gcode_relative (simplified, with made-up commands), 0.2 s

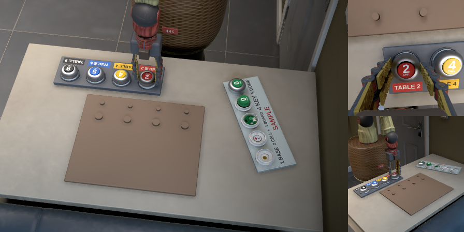R 465 -27 54, -1 0 -100, 3 -100 0, 56. Base. Camera 1612 243 1426, -59 -9 -80, -18 98 2

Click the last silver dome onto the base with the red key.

G91 G1 X-0.7 Y0.9 Z-5.3 A0.0 B0.0 C0.0 S44.2
